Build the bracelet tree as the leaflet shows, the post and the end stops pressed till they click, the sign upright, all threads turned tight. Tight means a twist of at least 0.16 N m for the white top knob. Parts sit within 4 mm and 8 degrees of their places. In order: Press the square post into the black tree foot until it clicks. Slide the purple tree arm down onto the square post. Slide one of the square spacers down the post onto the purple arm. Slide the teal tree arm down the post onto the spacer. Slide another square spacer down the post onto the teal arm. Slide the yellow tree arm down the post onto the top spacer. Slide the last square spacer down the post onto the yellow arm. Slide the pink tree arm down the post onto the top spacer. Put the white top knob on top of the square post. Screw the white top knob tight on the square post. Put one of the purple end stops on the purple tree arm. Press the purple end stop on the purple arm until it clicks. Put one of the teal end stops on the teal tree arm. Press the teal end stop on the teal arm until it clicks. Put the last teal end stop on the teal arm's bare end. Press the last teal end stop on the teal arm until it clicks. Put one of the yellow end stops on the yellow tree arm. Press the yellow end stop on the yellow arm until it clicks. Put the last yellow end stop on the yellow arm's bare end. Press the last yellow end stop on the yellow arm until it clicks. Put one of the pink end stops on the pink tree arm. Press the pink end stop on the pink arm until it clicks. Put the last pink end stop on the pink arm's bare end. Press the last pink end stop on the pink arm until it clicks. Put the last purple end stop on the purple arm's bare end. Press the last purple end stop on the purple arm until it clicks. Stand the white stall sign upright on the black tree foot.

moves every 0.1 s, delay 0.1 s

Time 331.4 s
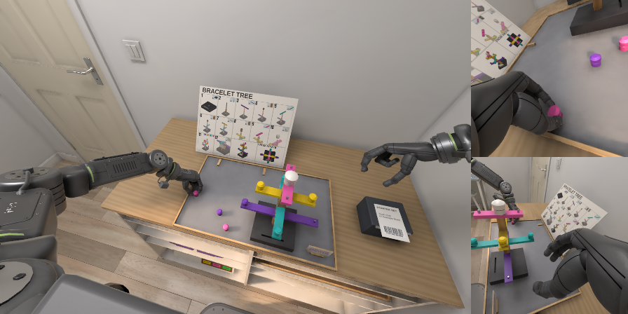C547 R586588321459587472443500582041t512512604i520566605m506566605r492534555l482533550e625540242 L461655351511597477410499456007t513474604i513447605m506464559r492466553l483467548e401576298

Lm500500497r500500498l500500498
hold
Lm500500497r500500498l500500498
hold
L500497499
L499492499m500499499r500499498l500499499
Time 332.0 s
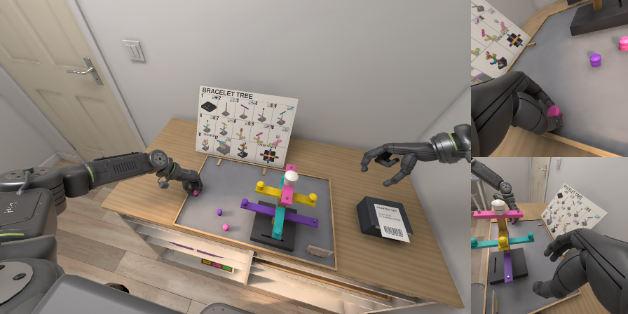C547 R586588321459587472443500582041t512512604i520566605m506566605r492534555l482533550e625540242 L461655351511597477410499456007t513475604i513447605m506463554r492467550l482467545e401576298

L502481499501501499500
L508469499503503499500
L519460500504506498500
L531457500506510497500
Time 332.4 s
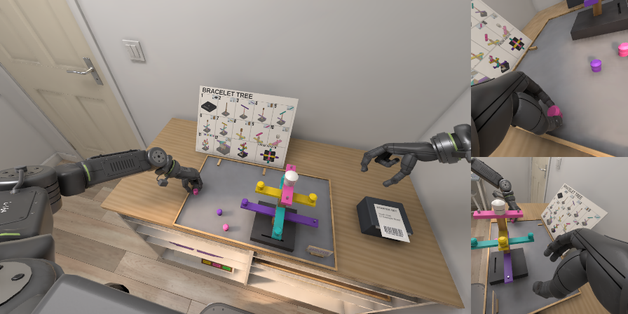C547 R586588321459587472443500582041t512512604i520566605m506566605r492534555l482533550e625540242 L461651351511597478410500457007t513475604i513447605m506463553r492466548l482466544e399573298

L541457498507512497500r499499499l500499499
L546458496507513497500e510489514
L547458492507512498500
L545457489506512498500
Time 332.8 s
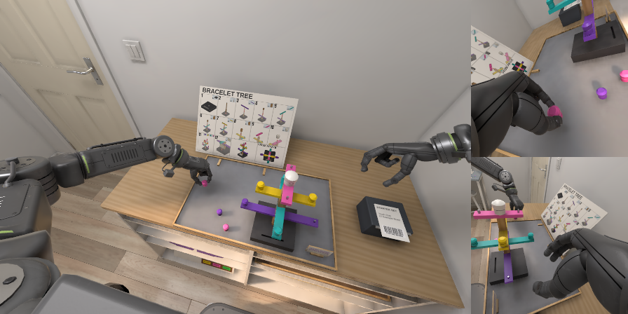C547 R586588321459587472443500582041t512512604i520566605m506566605r492534555l482533550e625540242 L473637351511598484405506469007t513475604i513447605m506463553r491465547l482465543e400569301

L543456485505511499500
L541455483503511499500
L540455481502510500500
L539455480501509500500
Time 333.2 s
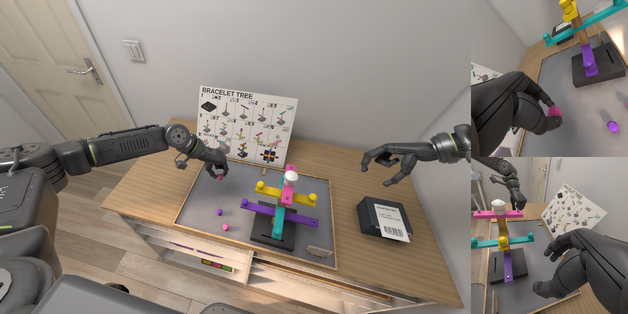C547 R586588321459587472443500582041t512512604i520566605m506566605r492534555l482533550e625540242 L490621346511599488402509483007t513475604i513447605m506463553r491465547l482465543e404564306

L540455479500508501500e520484518
L540456479499507501500e524481520
L541457481499507502500e529483521
L543458482498506502500e533484521
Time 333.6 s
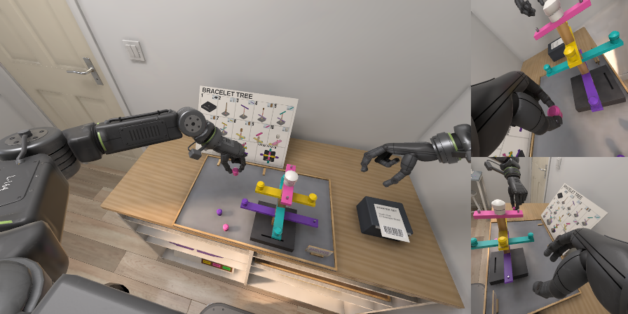C547 R586588321459587472443500582041t512512604i520566605m506566605r492534555l482533550e625540242 L503606340508599488401507492007t513475604i513447605m506463553r491465547l482465543e411559313

L545459484496505502500e540484522
L547460486495504502500
L548462489494503503500
L549464491494503503500
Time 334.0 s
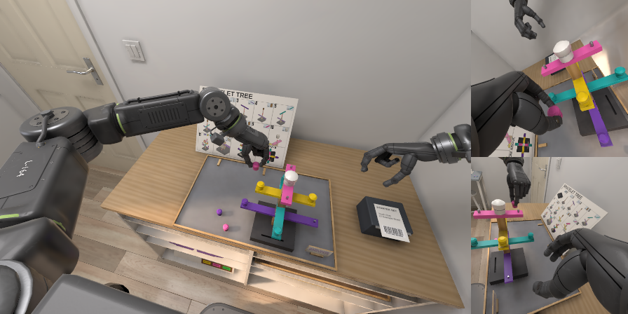C547 R586588321459587472443500582041t512512604i520566605m506566605r492534555l482533550e625540242 L516594335505599484400505498007t513475604i513447605m506463553r491465547l482465543e421554318

L546469492494502503500
L540476493495502502500
L530486493496501501500
L519497493
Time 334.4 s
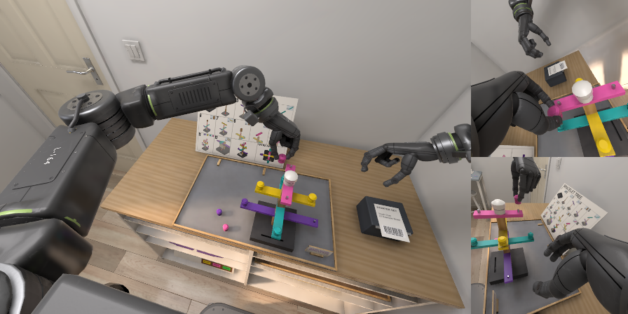C547 R586588320459587472443500582041t512512604i520566605m506566605r492534555l482533550e625540242 L533583332500597476400500501007t513475604i513447605m506463553r491465547l482465543e440549323

L509503494499500500500
L503504495
L500502497
hold
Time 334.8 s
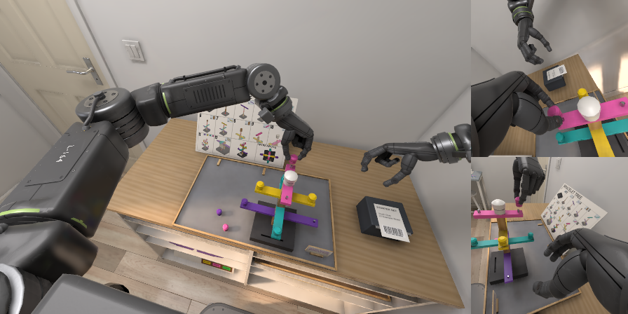C547 R586588320459587472443500582041t512512604i520566605m506566605r492534555l482533550e625540242 L537583331500597475400500501007t513475604i513447605m506463553r491465547l482465543e442550324

hold
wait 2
L497500499500500500500
hold
hold
